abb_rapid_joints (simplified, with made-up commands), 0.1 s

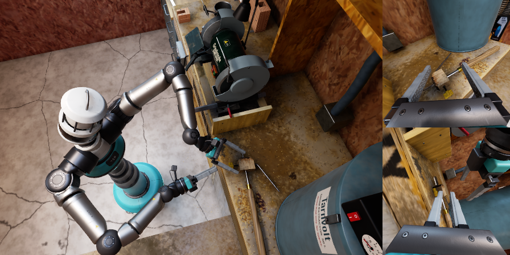R joints 83 21 -104 101 -36 -27 -125, 480 191 75, 52 85 -3, 38 -20 91, 18. L joints -44 128 42 117 -143 55 94, 560 255 141, 89 16 -42, 15 -99 -4, 80. Torso joints 237. Camera 584 -91 1103, -26 36 -90, 85 52 -4
T_ROB_R: MoveAbsJ [83.4,20.8,-103.9,101.4,-35.7,-26.9,-125.3], v10, fine, tool0;
T_ROB_R: g_MoveTo 17.9;
T_ROB_L: MoveAbsJ [-44.5,127.6,41.8,117.0,-142.6,55.4,94.2], v10, fine, tool0;
T_ROB_L: g_MoveTo 80.0;
Set_torso [237.3];

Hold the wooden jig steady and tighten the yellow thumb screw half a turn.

T_ROB_R: MoveAbsJ [92.6,14.7,-112.5,102.7,-21.8,-36.9,-133.4], v400, fine, tool0;
T_ROB_L: MoveAbsJ [-46.5,132.6,43.2,113.9,-135.3,61.5,98.6], v200, fine, tool0;
